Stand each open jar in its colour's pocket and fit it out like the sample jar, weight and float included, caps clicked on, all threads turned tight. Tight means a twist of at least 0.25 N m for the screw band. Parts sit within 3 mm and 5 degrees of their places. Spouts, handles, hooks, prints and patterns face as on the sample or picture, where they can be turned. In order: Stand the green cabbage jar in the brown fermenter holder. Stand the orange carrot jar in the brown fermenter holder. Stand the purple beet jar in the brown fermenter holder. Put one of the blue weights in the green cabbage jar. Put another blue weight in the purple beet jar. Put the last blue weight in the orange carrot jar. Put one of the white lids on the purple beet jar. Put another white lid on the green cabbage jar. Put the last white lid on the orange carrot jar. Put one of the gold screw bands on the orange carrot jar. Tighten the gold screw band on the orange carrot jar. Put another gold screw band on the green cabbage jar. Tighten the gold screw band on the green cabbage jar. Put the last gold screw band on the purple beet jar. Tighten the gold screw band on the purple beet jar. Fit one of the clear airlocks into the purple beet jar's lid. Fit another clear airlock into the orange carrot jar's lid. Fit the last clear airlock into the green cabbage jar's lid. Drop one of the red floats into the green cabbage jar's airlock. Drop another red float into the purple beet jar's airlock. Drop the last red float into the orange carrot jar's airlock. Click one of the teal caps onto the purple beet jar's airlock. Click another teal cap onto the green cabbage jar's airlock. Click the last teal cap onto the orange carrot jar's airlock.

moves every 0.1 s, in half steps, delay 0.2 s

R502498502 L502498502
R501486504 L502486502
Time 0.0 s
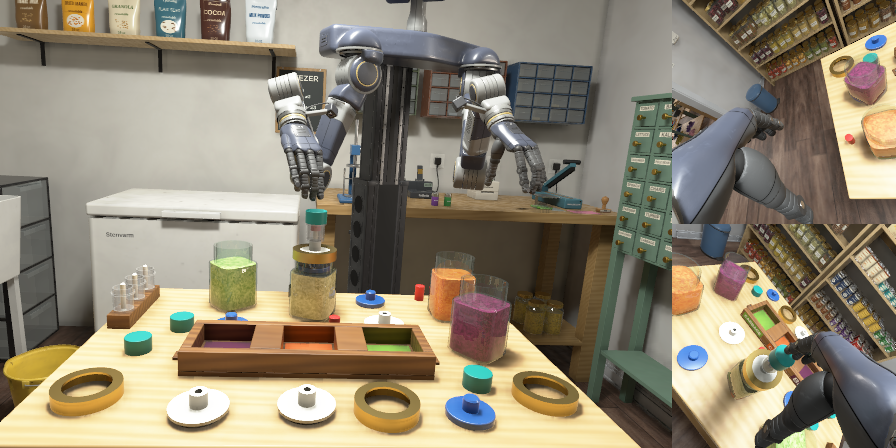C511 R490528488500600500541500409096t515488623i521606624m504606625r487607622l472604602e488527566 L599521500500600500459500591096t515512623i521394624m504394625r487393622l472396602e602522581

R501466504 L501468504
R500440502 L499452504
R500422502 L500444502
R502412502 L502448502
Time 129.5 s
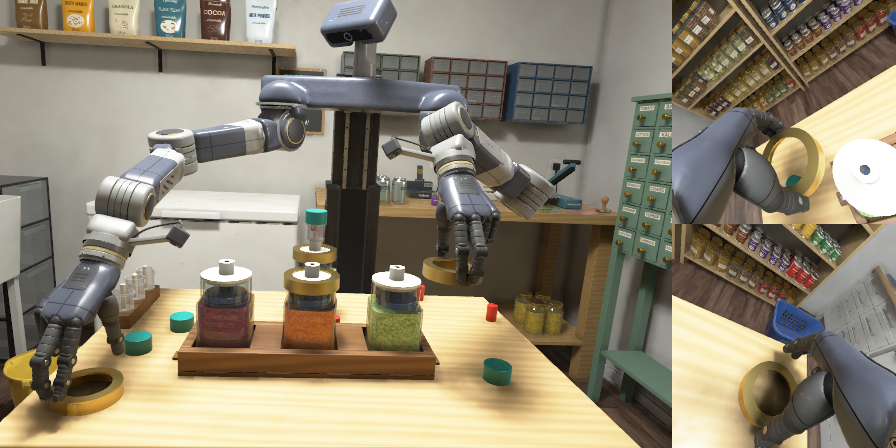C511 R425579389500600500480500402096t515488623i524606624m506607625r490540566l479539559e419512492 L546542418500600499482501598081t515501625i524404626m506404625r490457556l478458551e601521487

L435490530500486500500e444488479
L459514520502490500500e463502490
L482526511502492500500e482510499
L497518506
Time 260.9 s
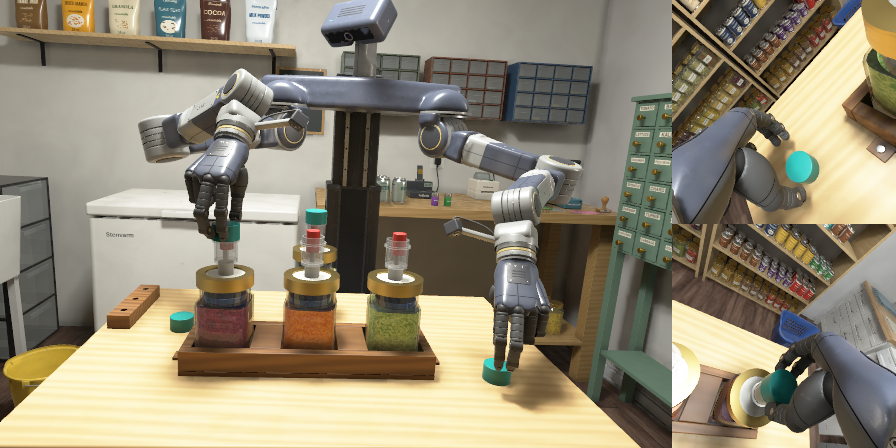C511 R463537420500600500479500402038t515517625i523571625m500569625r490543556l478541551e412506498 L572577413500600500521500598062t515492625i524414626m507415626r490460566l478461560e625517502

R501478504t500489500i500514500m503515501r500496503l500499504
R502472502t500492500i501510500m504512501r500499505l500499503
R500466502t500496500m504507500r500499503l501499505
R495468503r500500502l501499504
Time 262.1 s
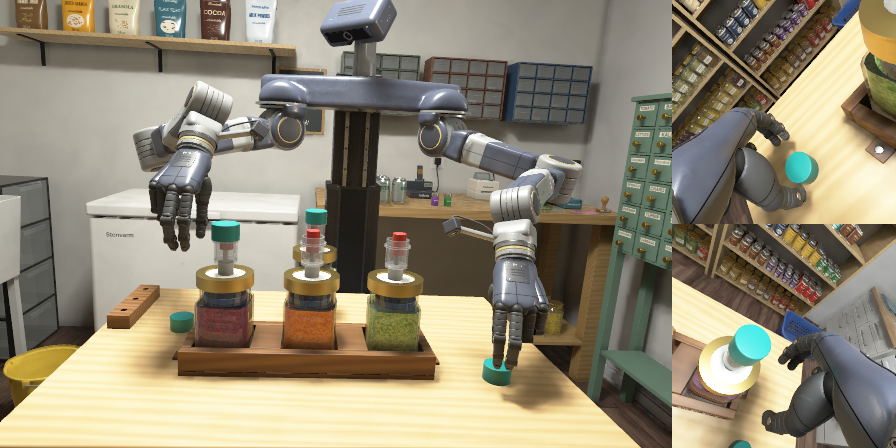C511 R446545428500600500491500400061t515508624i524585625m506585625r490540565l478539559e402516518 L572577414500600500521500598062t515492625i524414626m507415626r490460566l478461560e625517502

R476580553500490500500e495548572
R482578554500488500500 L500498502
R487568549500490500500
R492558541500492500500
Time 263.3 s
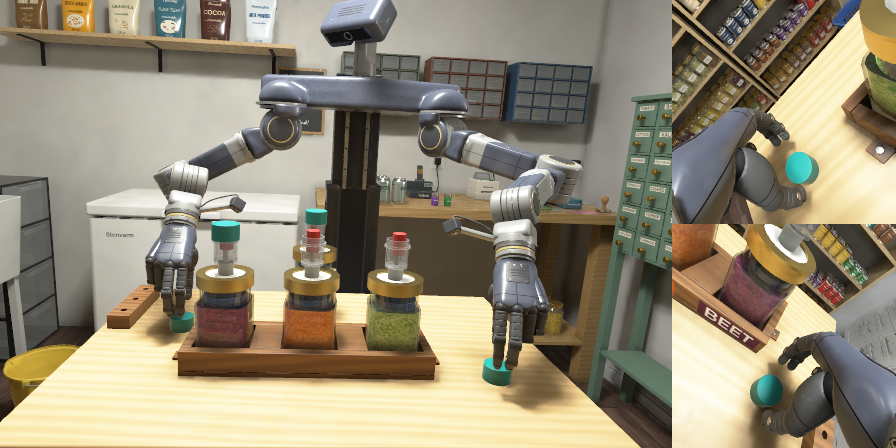C511 R437577447500600500505500400061t515508624i524585625m506585625r490540566l478539559e403534544 L571577414500600500521500598062t515492625i524414626m507415626r490460566l478461560e625517502

L500498502
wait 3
L501518504t500496500i500503500m500505500
L503536505502498500500
L503540505t500496500i500503500m500505500
L502530502t500496500i500504500m500506500
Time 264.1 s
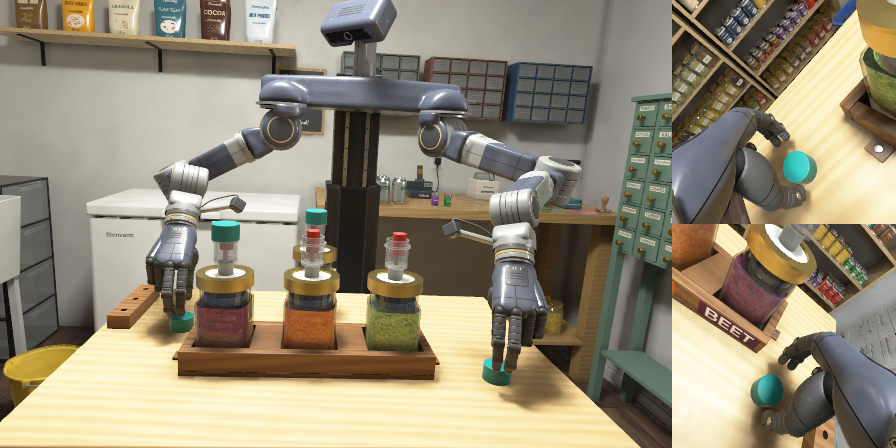C511 R437577447500600500505500400061t515508624i524585625m506585625r490540566l478539559e403534544 L572582414500600501520499598056t515489625i524417626m507419626r490460566l478461560e624519502

L499516504t500496500i500504500m500506500
Lt500496500i500505500m500506500
L502500502t500496500i500505500m500506500
Lt500496500i500506500m500506500
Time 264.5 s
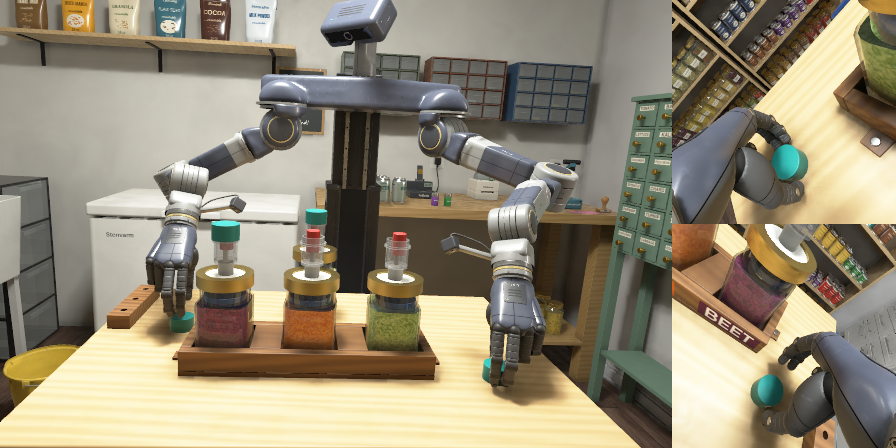C511 R437577447500600500505500400061t515508624i524585625m506585625r490540566l478539559e403534544 L572585414500600501520499598045t515484625i524422626m507426626r490460566l478461560e624521502

Lt500496500i500506500m500506500
Lt499500500i500506500m500501500
Li500507499m500500499
Li500507500
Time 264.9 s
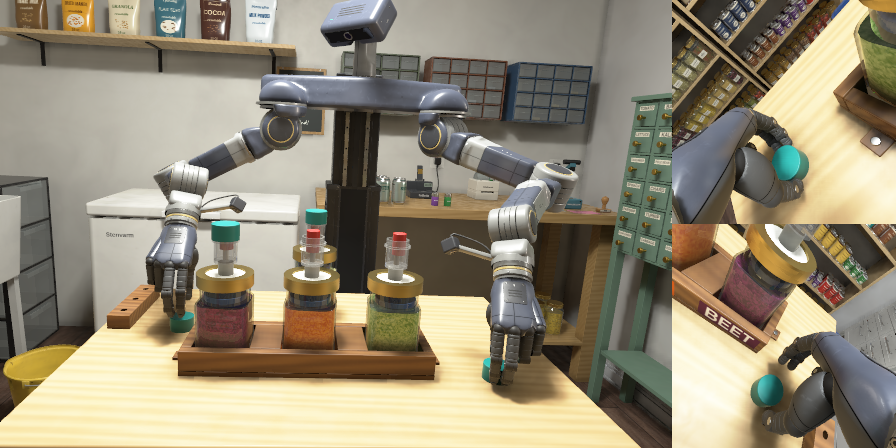C511 R437577447500600500505500400061t515508624i524585625m506585625r490540566l478539559e403534544 L572585414500600501520499598039t515483625i524429626m507430626r490460566l478461560e624521502

Lt501493499i500503499m500504499
Lt502484497i499504498m499508498r500500497l500500498
Li499504498l501500497
Lt501484497i499507498m500507498r500500497
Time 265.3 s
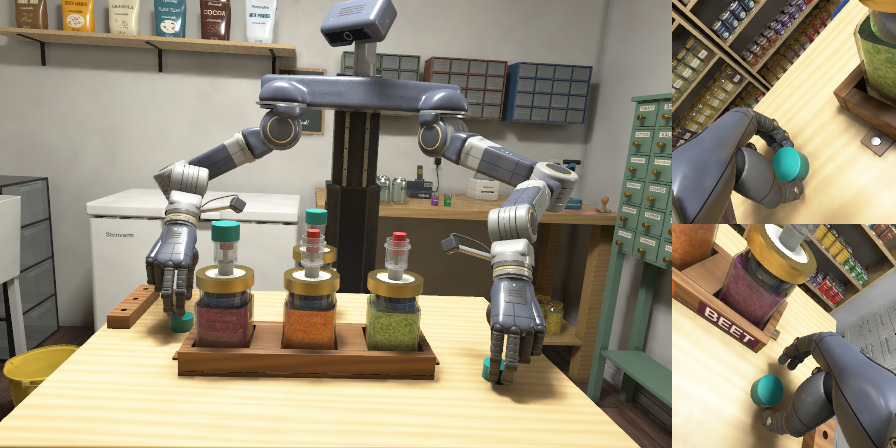C511 R437577447500600500505500400061t515508624i524585625m506585625r490540566l478539559e403534544 L572585414500600501520499598036t515482624i524430625m506431625r490460565l478461558e624521502

Lt501484497i499508498m500508497r500500497l501499497
Lt501483497r500500497
L500496502i499509498m500509497r500500497l500500498
L502486502t501482497r500500497l500500498
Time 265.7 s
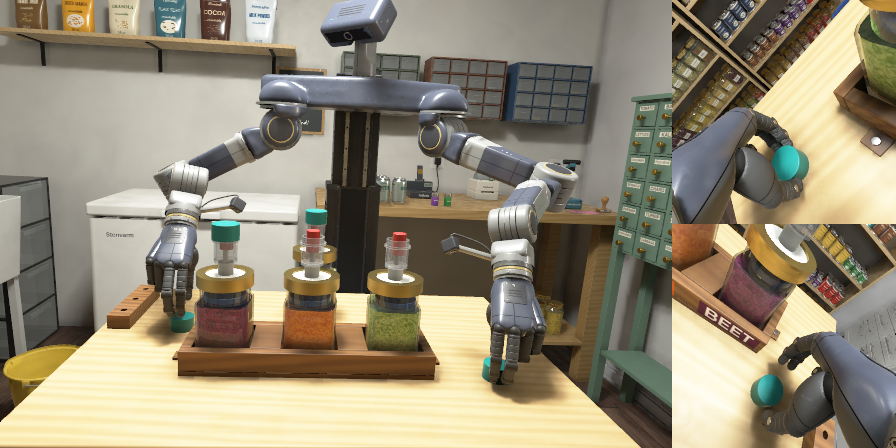C511 R437577447500600500505500400061t515508624i524585625m506585625r490540566l478539559e403534544 L572585414500600501520499598036t515482624i524431625m506431625r490460561l479460555e624521502

L502474502l500499498e505484497
L500458502t501481496r500499497l500499498e507476497
L493442503l500499498e507468495
L487420506t501480496m500509497e507460493
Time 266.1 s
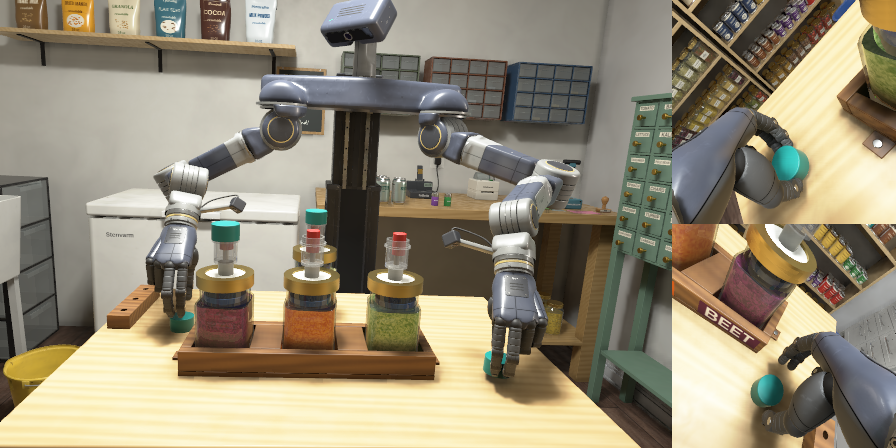C511 R437577447500600500505500400061t515508624i524585625m506585625r490540566l478539559e403534544 L572580414500600501520499598036t515482624i524431625m506431625r490460558l479459553e625518502

L478402509i499509498m500510497r500499499l500499499e504452488
L468398509i499510498e498450486
L458400512498502500500t501479496r500498499e489454480
L449406515t501478495m499511496e483452477
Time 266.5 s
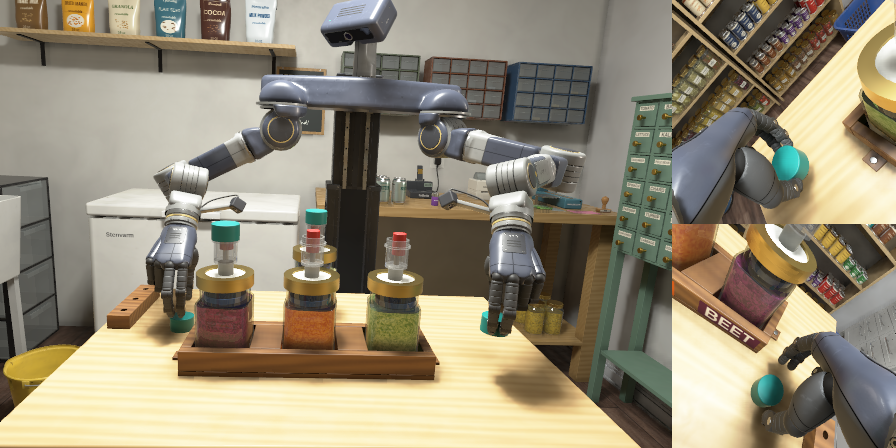C511 R437577447500600500505500400061t515508624i524585625m506585625r490540566l478539559e403534544 L567560415500600500520500598036t515482624i524431625m507431625r490459557l478458551e626508500

L443410516i498510498e478450474
L437414517r499499500e470452469
L431418518i498511497e462452470
Re498496498 L424426521e456456469
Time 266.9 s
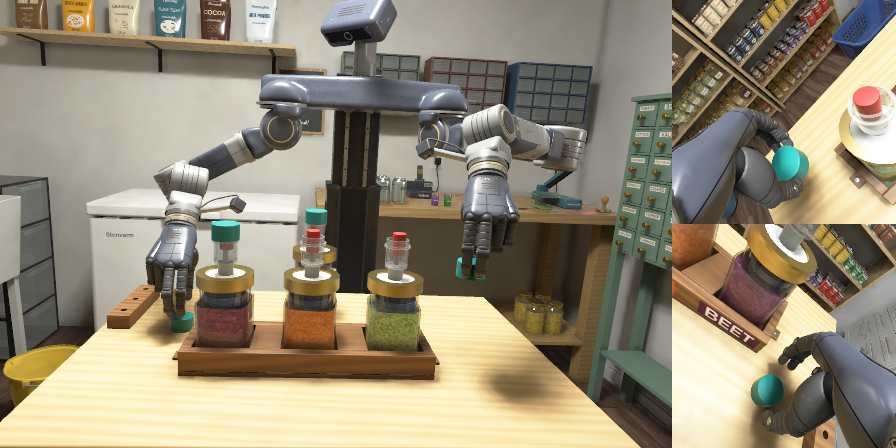C511 R437577447500600500505500400061t515508624i524585625m506585625r490540566l478539559e403534544 L553538419500600500521500598035t515481624i524431626m506431625r490457556l478458551e621497495

L420436522e450464468
L424452521e452468472
L434474520500500502500e455480477
L455496513e472494486
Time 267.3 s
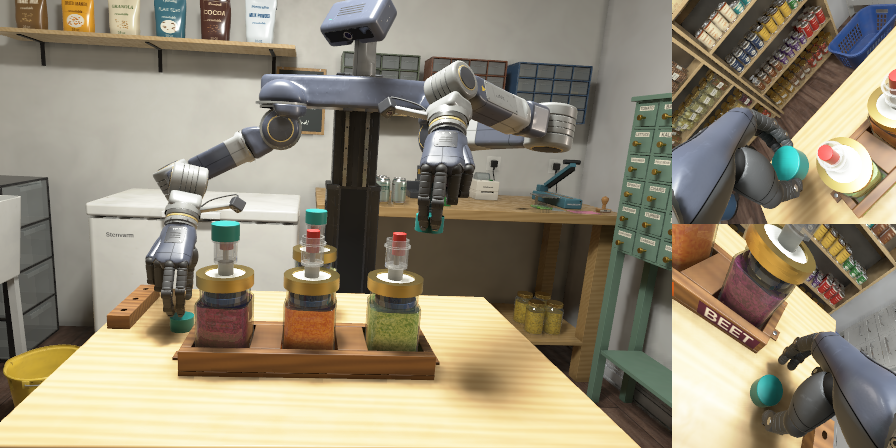C511 R437577447500600500505500400061t515508624i524585625m506585625r490540566l478539559e403533544 L537526423500600500521500598035t515481624i524431625m506431625r490457556l478458551e611488488

L474514508
L491514505
L499506504
hold
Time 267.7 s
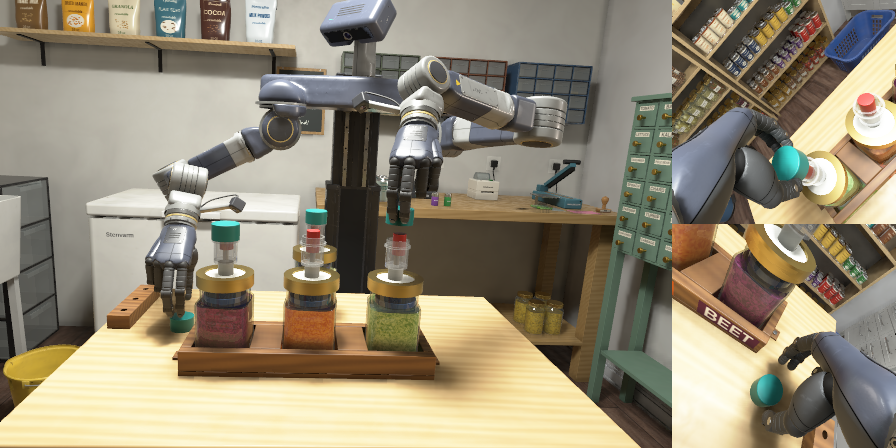C511 R437577447500600500505500400061t515508624i524585625m506585625r490540566l478539559e403533544 L530527424500600499521501598035t515481624i524431625m506431625r490457556l478458551e606488486

hold
L504506503t503465489i498517495m500517493
L506514503t505452480i497524492m499523489
L506520503t505452479i497524491m499524489
L504522503t506451478i496526491m499525489
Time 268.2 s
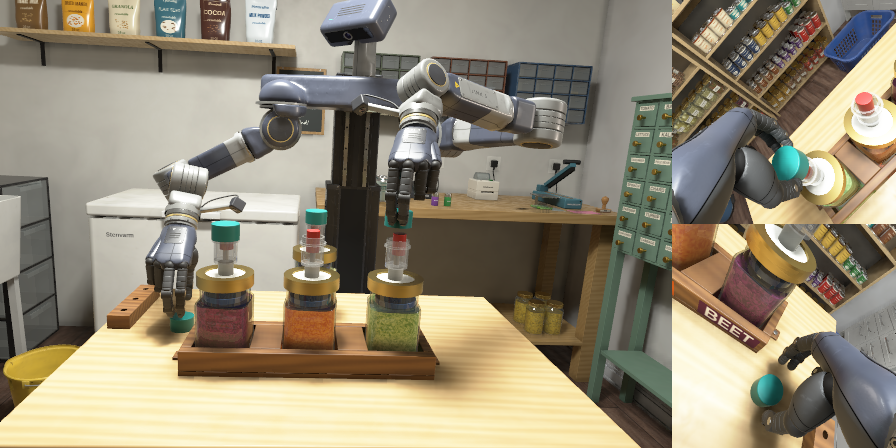C511 R437577447500600500505500400061t515508624i524585625m506585625r490540566l478539559e403533544 L530529424500600500521501598035t515481624i524431625m507432625r490457556l478458551e607489486

L502524502m499526488
L502526502
L502526502
L502524502
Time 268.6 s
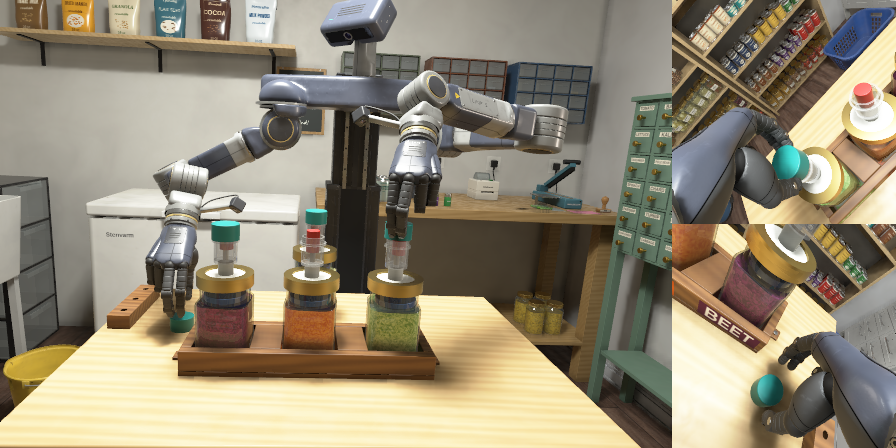C511 R437577447500600500505500400061t515508624i524585625m506585625r490540566l478539559e403533544 L531535424500600499521501598035t515481625i524432626m511432625r490457556l478458551e607492486

L502528502e500504500
L504530501502500498500t507450477m495525489e500504500
L504528503e496514497
L504528503e496512497
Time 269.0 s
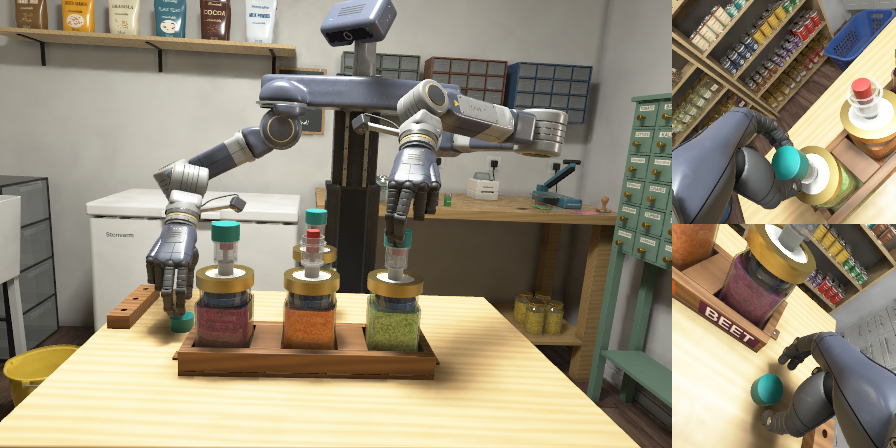C511 R437577447500600500505500400061t515508624i524585625m506585625r490540566l478539559e403533544 L530536424499600498521502598034t514481624i524432625m510432625r490457556l478458551e607492486

Le500508500
hold
hold
R500516498t500505500i500496500m500496500 L503516505t505460486i498519494m496518493
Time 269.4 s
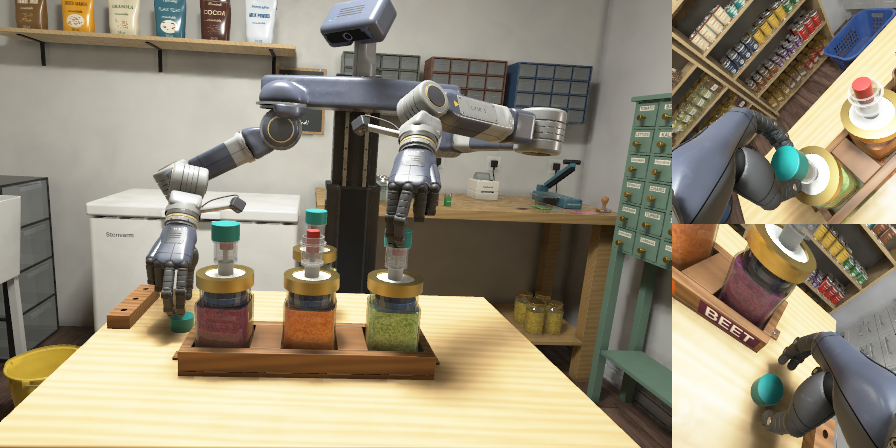C511 R437577447500600500505500400061t515508624i524585625m506585625r490540566l478539559e402534543 L530536424499600498521502598034t514482624i524433625m511432624r490457556l478458551e607493486

R500534498t500506500i500495500m500495500 L503506505t501485498i499506499m498507499
R500536498t500506500i500495500m500495500e511512508 L501504504t500501500i500499500m501500500
R502528500498500500500t500505500i500495500m500495500e509506507 Lt500502500i499498500m501498500
R502516502t500504500i500495500m500495500e505504505 L503500505t500502500i499497500m501497500
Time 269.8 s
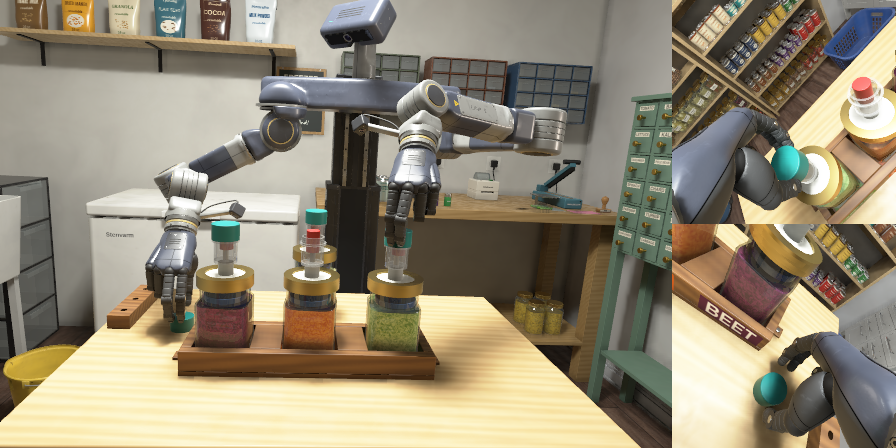C511 R437582446500600500505500400053t515513624i524581625m506581625r490540566l478539559e404536544 L530536424499600499521501598036t513483624i524432625m509432625r490457556l478458551e607492486

Rt500503500i500495500m500495500e502504498 L503492505t500503500i499496500m501496500
Rt500504500i500495500m500495500 L501480504t501507500i499487500m499488500r500502503l501502502
Ri500495500m500495500 L502472502t501512500i500482500m500482500r500501503l501503503
Rt499504500i500495500m500495500 L502466502t501509500m497486500r500502507l500501504
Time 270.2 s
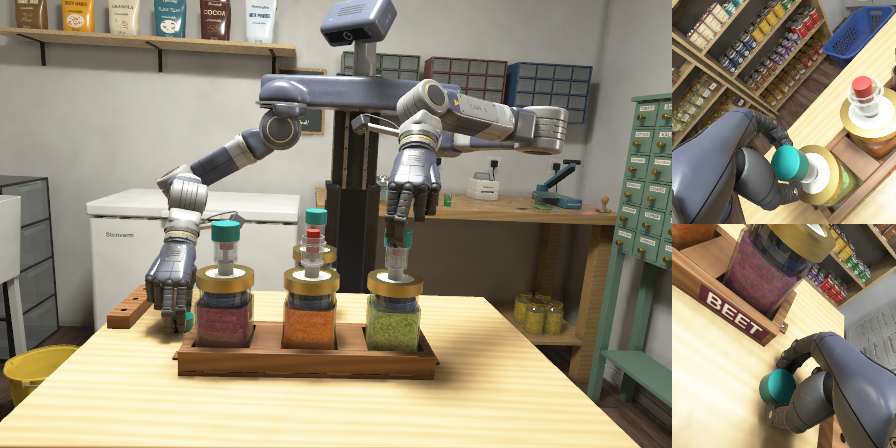C511 R437585446500600500505500400042t516517624i524575625m506575625r490540566l478539559e405537545 L531535424500600500521500598044t513487624i524428626m511427625r490457556l478458551e607491486

Rt500499500i500499500m500498500 L507464507r500500504l500501503
Rt500508499i499497499m500497499 L530464529t501501500m497498500r500500504
Rt501517497i499493498m500494497r500500497l501500497 L557468551r500500502l501500502
Rt502523495i499490498m500491497 L575484566t500499500r500500502l501500502e575498550
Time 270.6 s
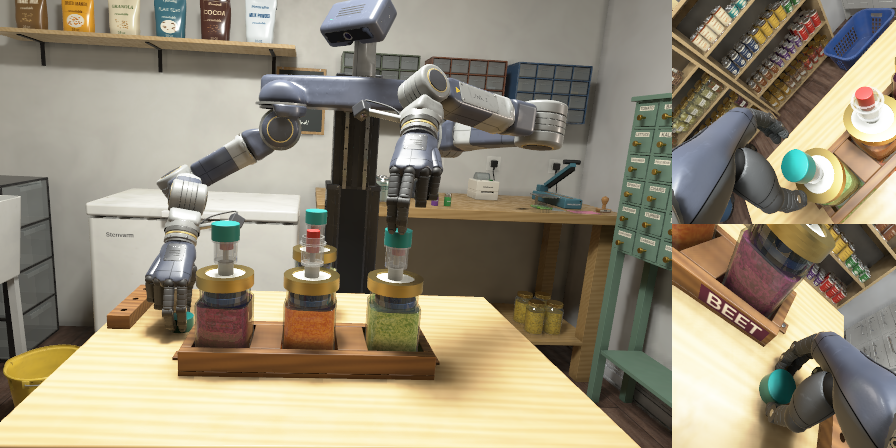C511 R437585446500600500505500400038t515518624i524571625m506572626r490540566l478539559e405537545 L533527427500600499521501598071t515497624i524411626m508411625r490459563l478461556e610488487

Ri499490498r500500497 L580502571t500499500r500500502e576504558
Rt502521495i499489498m500489497r500500497l501500498 L580512571l500500502e577512566
Rl500500498 L578518571r500501501e570516571
Rr500500497l500500498 L578522571
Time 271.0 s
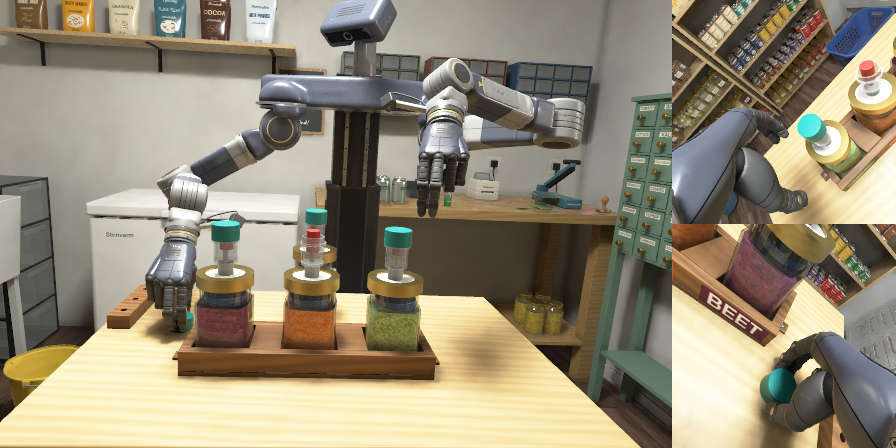C511 R437585446500600500506500400036t515521624i524571625m506572625r490540562l479539556e405537545 L548526439500600499521501598070t515496624i524411626m507411625r490459565l479461558e627489500

Rr500500497l500500498 L578524571
L577526568
Rr499501498l500501498 L575528566e548530598
L566528559
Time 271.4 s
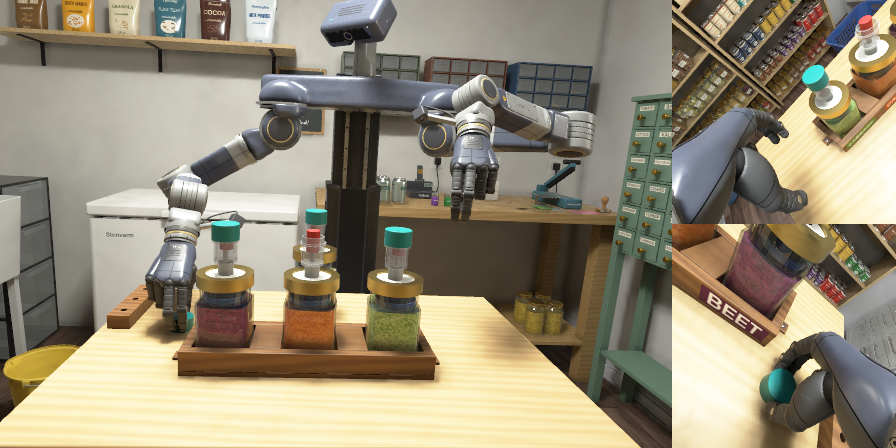C511 R437585446500600500506500400035t515520624i525571625m507571625r491540558l479539553e405537545 L567531456500600499521501598070t515496624i524411626m507411625r490460566l478461559e641496520

L553528549
Rt503521495r500501499l500501499 L537526536
L525522524
R500500502 L512512512
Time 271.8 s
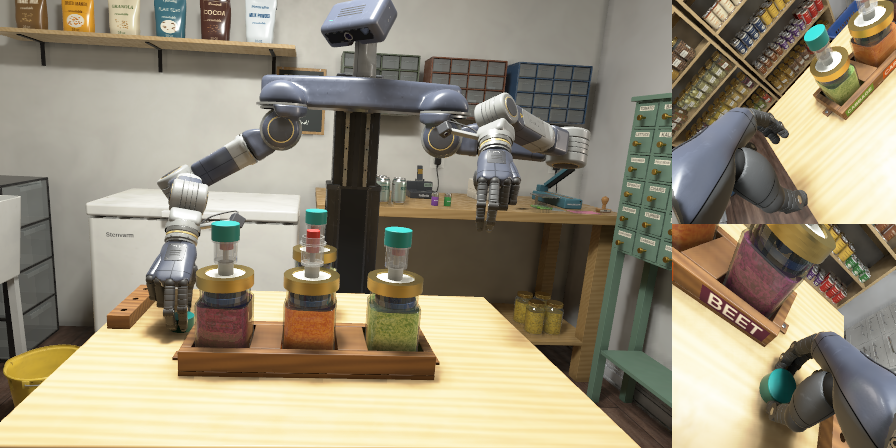C511 R437585446500600500506500400035t515520624i525571625m507571625r490541557l478540552e405537545 L578537466500600499521501598070t515496624i524411626m507411625r490460566l478461559e647503539

Ri498489497r500502499l500501499
hold
hold
hold
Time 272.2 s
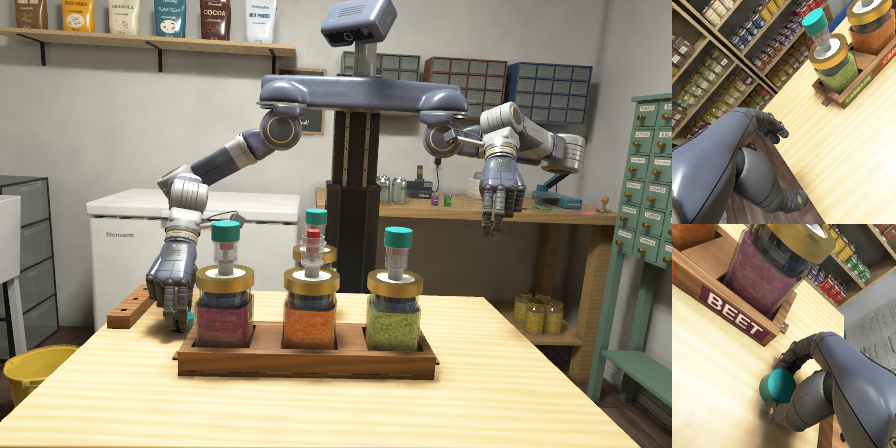C511 R437585446500600500505500400035t516520624i524571625m507571625r490542556l478542551e405537545 L580539468500600499521501598070t515496624i524411626m507411625r490460566l478461559e647504542

R502486502
R502474502
R511462506
R523452508
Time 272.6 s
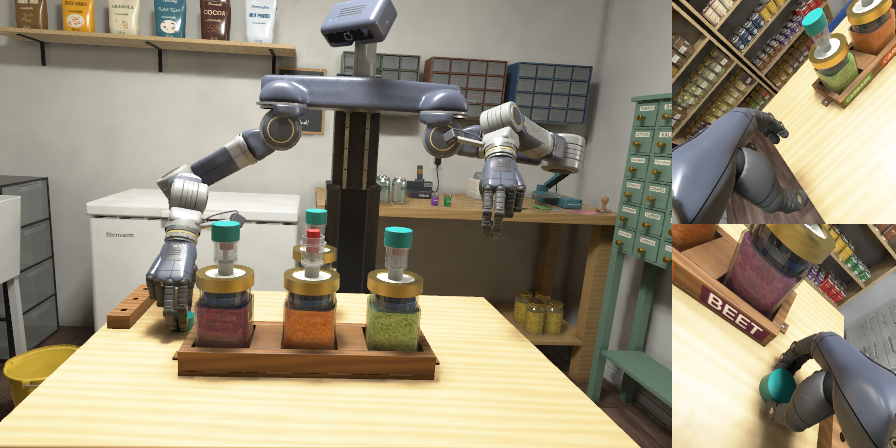C511 R437583446500600500505500400035t516520624i524571625m507571625r490543556l478542551e404536545 L580539468500600500521500598070t515496624i524411626m507411625r490460566l478461559e647504542

R543442513
R560432517e491476466
R570430517e491472452
R575432513
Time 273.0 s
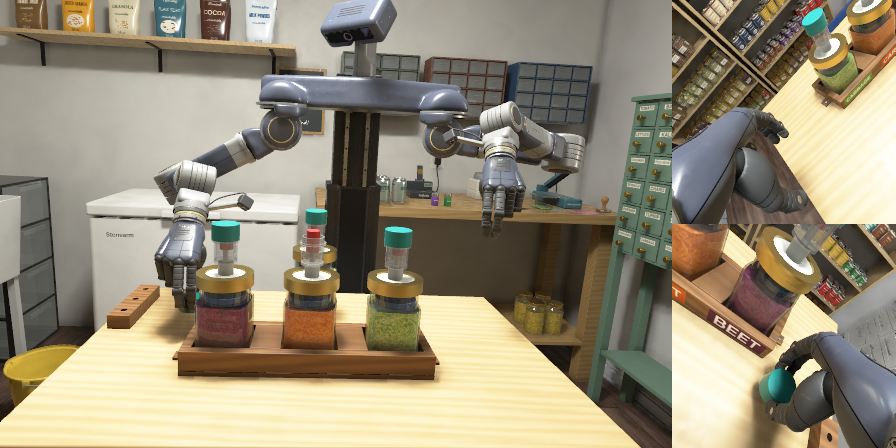C511 R444572448500600499505499400035t516520624i524571625m507571625r490543556l478542551e402532541 L580539468500600500521500598070t515496624i524411626m507411625r490460566l478461559e647504542

R575432509
R574432503
R574434495e514460407
R573434487e523452402
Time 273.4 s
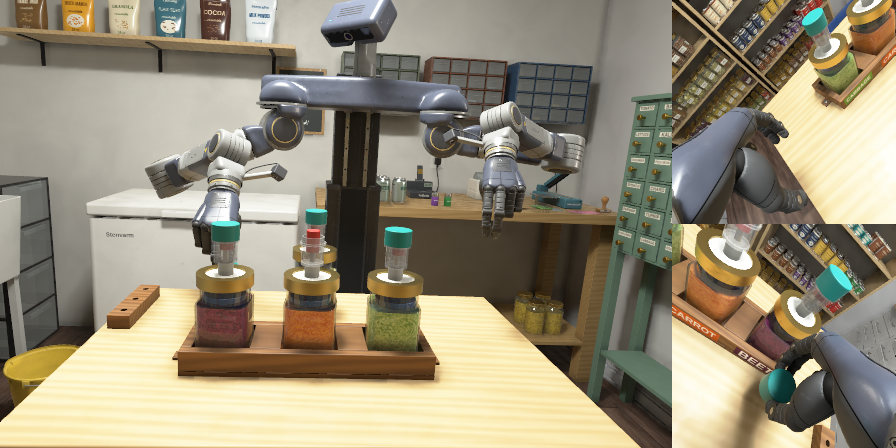C511 R461557451500600499505499400035t516520624i524571625m507571625r490543556l478542551e403527525 L580539468500600500521500598070t515496624i524411626m507411625r490460566l478461559e647504542

R570436476e535454402
R570438468e543450405
R567438460
R562440451
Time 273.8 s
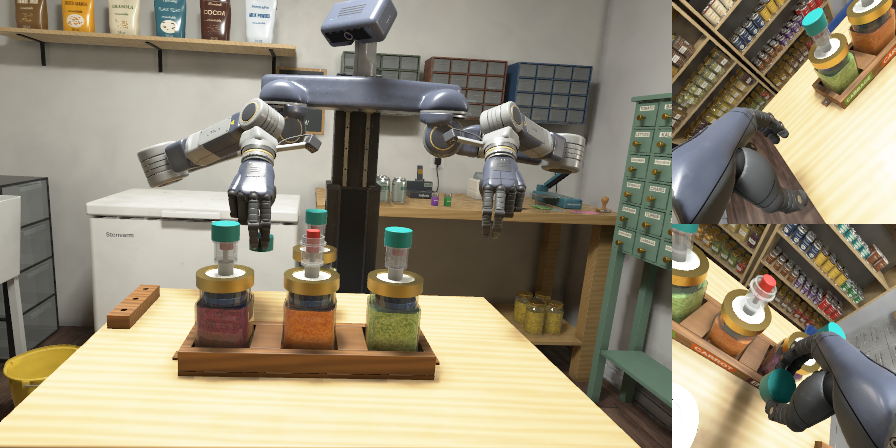C511 R476542446500600500505500400035t516520624i524571625m507571625r490543556l478542551e410516504 L580539468500600500521500598070t515496624i524411626m507411625r490460566l478461559e647504542

R557446442
R552452437
R546464440e549464455
R536476447
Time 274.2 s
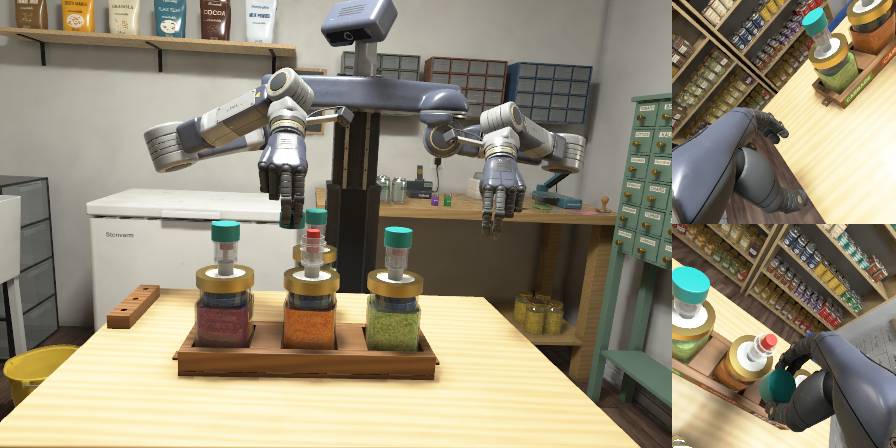C511 R490530434500600500505500400035t516520624i524571625m507571625r490543556l478542551e423506488 L580539468500600500521500598070t515496624i524411626m507411625r490460566l478461559e647504542

R522494461
R512506476
R504508488
R500502498500498500500
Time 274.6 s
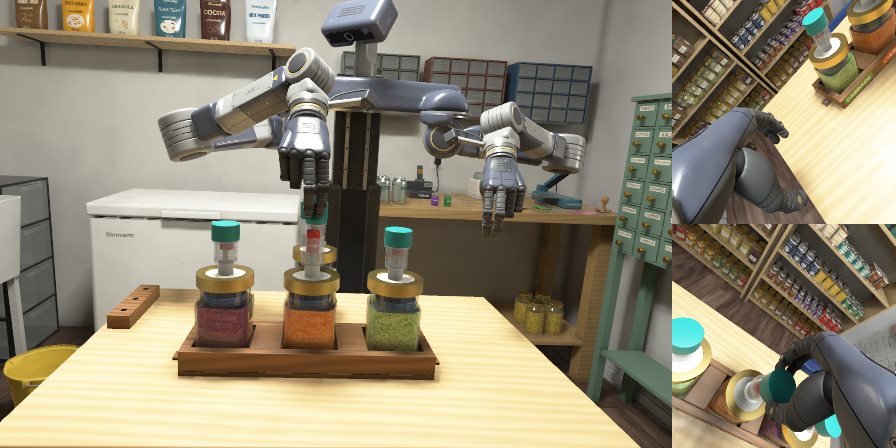C511 R497527423500600500505500400035t516520624i524571625m507571625r490543556l478542551e430503483 L581539468500600500521500598070t515496624i524411626m507411625r490460566l478461559e647504542

hold
hold
hold
hold
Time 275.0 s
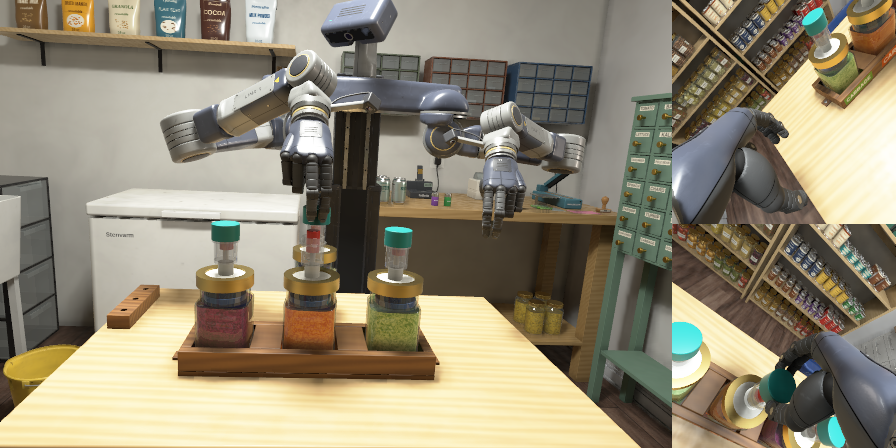C511 R498527422500600500506500400035t516520624i524571625m507571625r490543556l478542551e430503482 L581539468500600500521500598070t515496624i524411626m507411625r490460566l478461559e647504542

R498500502
R495500503
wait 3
R499506504t503534489i498483496m499484495r500500501l501499501
R497514506t505547479i497476492m499478490
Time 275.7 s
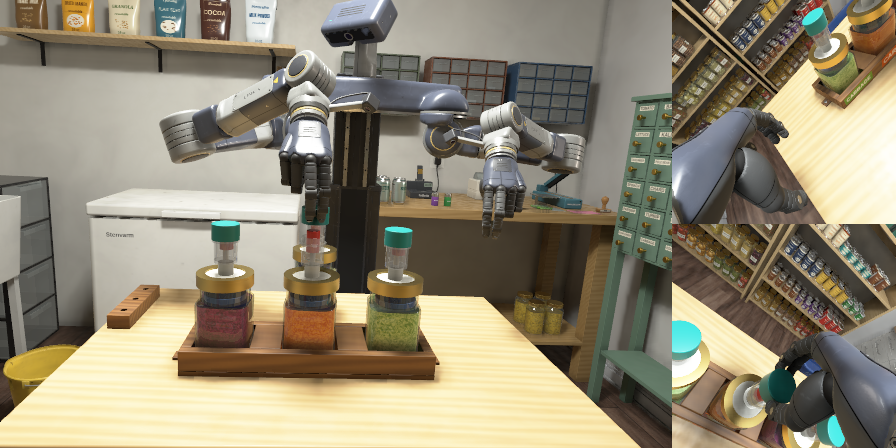C511 R497527422500600500506500400035t516520624i524571625m507571625r490543556l478542551e430503483 L581539468500600500521500598070t515496624i524411626m507411625r490460566l478461559e647504542

R497520504t505548478m499477490
R498524502t505548478i496474491m499475490r500500499
R498524502l500501499
R500526502t506548477m499475489
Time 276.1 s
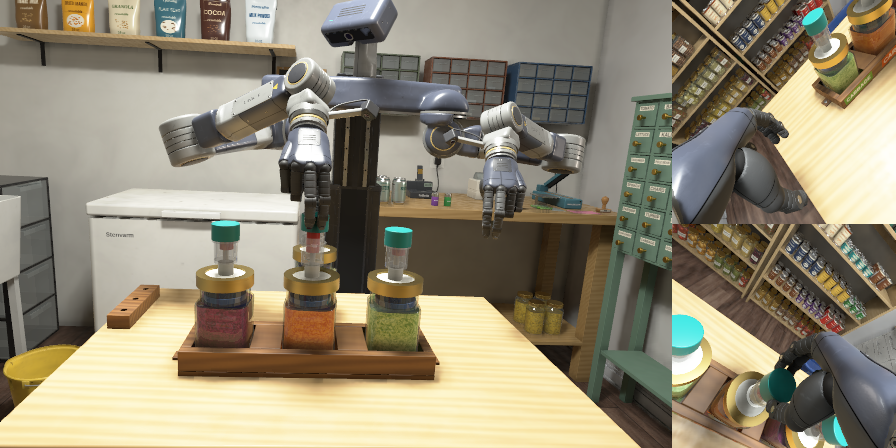C511 R497532423500600500506500400034t515521624i525570625m506571625r490543556l479541552e429506483 L581539468500600500521500598070t515496624i524411626m507411625r490460566l478461559e647504542

R500526502e497510504
R498534502e495512505
R498532500
R498526502
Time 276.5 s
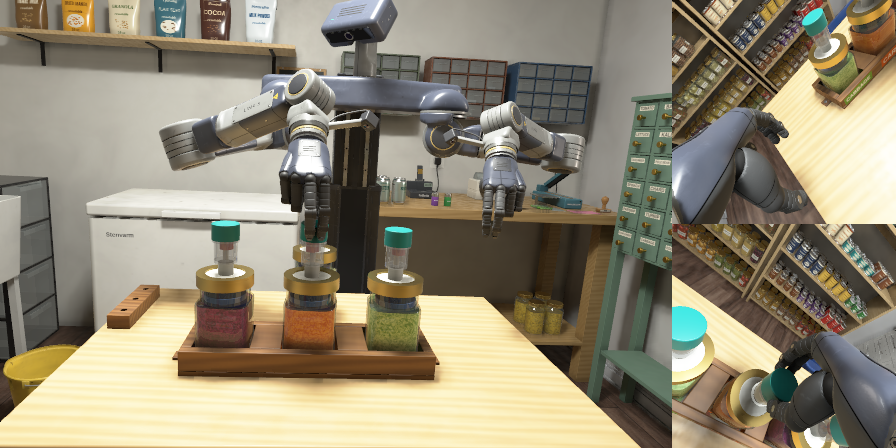C511 R497536423500600499506499400033t515521624i524569625m506570625r490543556l478542551e428508484 L581539468500600499521501598070t515496624i524411626m507411625r490460566l478461559e647504542

hold
R497524504
hold
hold
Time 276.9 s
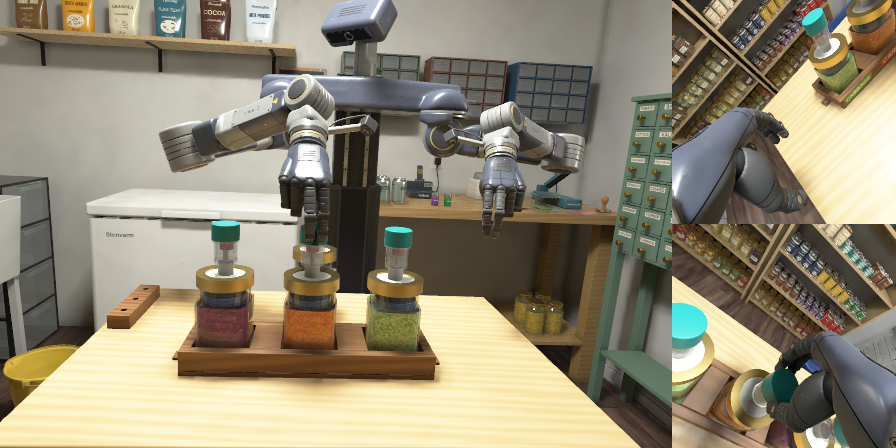C511 R497536423500600498506498400033t515521624i524569625m506570624r490543556l478542551e428509484 L581539469500600499521501598070t515496624i524411626m507411625r490460566l478461559e647504542

R498514502t504539486i497481494m499482493 Lt500504500i500495500m500495500
R498504502t501514498i499494499m500493499 Lt500507500i500492500m500492500
R498504502t500499500i500501500m500501500 Li500494500
R497504504t500498500i500502500m501502500
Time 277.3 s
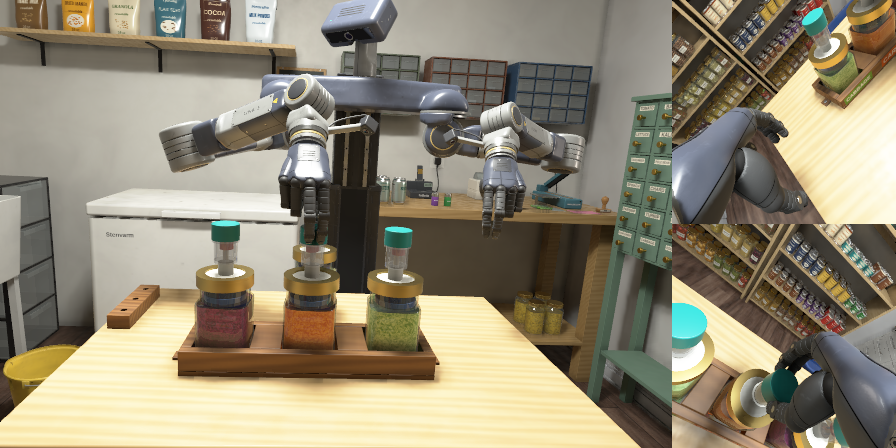C511 R497536422500600499506499400035t514519625i524569625m506570625r490543556l478542551e429508484 L581539468500600500521500598081t515501624i524404626m507405625r490460566l478461559e647504542

R497500506t500498499i500504500m500503500
R497490504t500497499i500504500m500504500
R500478502t501490499i500512500m500512500r500500503l500498504
R500470502t501485500i500519500m500519500r500499504l500499503
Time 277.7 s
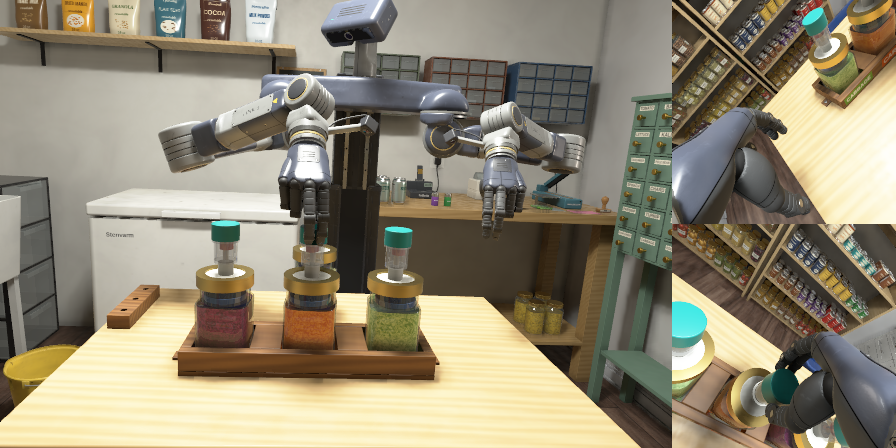C511 R497536423500600500506500400042t514516624i524573625m506573625r490543556l478542551e428508484 L580539468500600500521500598085t515503624i524404626m507403625r490460566l478461559e647504542

R500466502t500482500i500521500m500521500r500498507l501498506
R497464508t500488500m500513500r500499504l500500503
R485464534t500495500i499506500r499501503l500500503e485482508
R473468561r500500502l500500502e469486520
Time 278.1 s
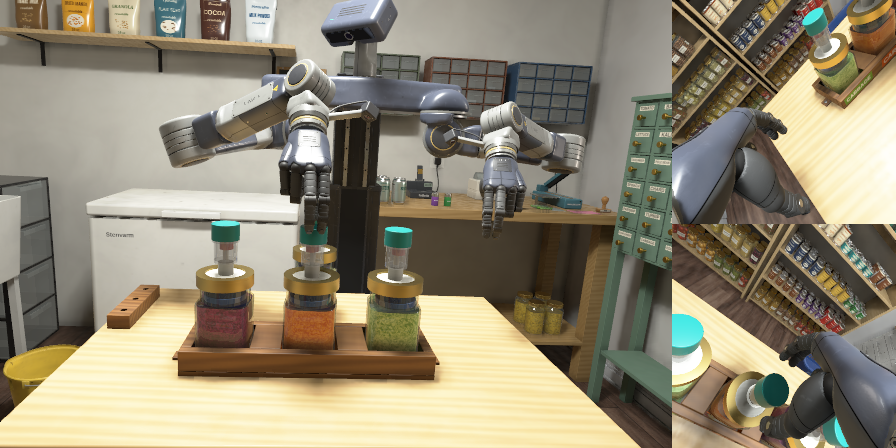C511 R497529423500600500506500400083t515498624i524595625m506596625r490541562l478540556e429505483 L581539468500600500521500598085t515503624i524404626m507403625r490460566l478461559e647504542

R466482578r500500502e457498530
R463498583e458510534
R466506576r500499501l500500501e458516536
R472508563r500499501
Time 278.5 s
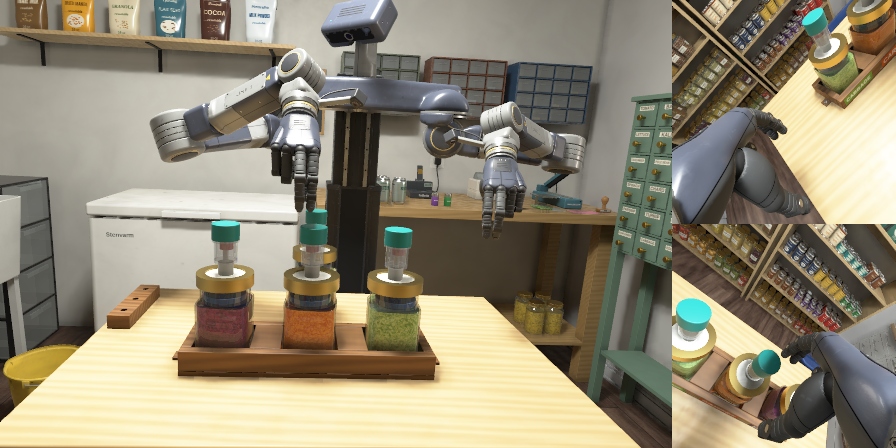C511 R491525438500600499506499400085t515497624i523597625m506597625r490541564l478540558e420504490 L580539468500600500521500598085t515503624i524404626m507403625r490460566l478461559e647504542

R481508548r500499501l501499501
R487506534
R493504519
hold
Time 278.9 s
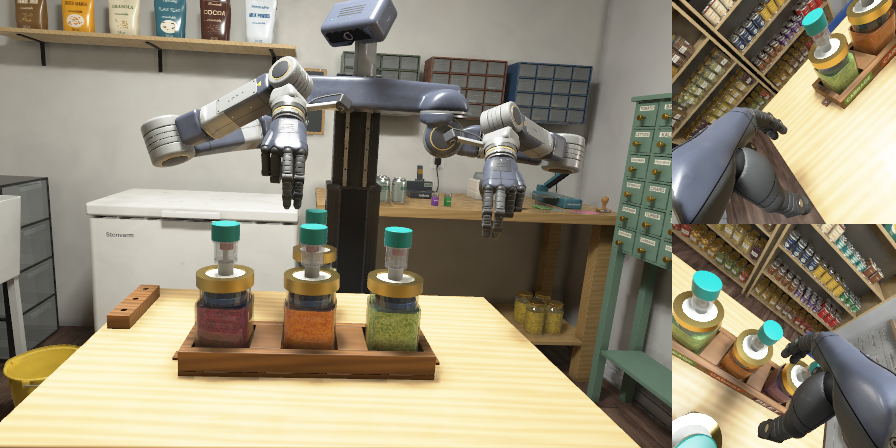C511 R486527449500600500506500400085t515497624i523597625m506597625r490540566l479539559e415507495 L580539468500600500521500598085t515503624i524404626m507403625r490460566l478461559e647504542

hold
hold
hold
hold
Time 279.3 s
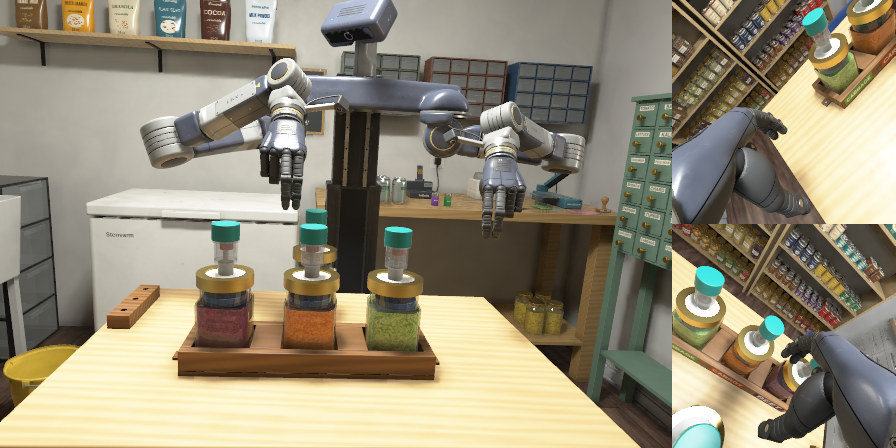C511 R486527450500600500506500400085t515497624i523597625m506597625r490540566l479539559e415507495 L580539468500600500521500598085t515503624i524404626m507403625r490460566l478461559e647504542

hold
hold
hold
hold
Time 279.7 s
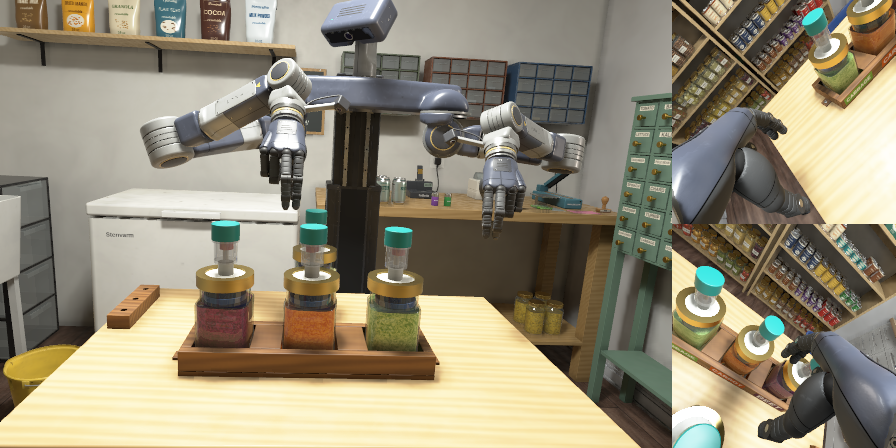C511 R486527450500600500506500400085t515497624i523597625m506597625r490540566l479539559e415507495 L580539468500600500521500598085t515503624i524404626m507403625r490460566l478461559e647504542

hold
hold
hold
hold
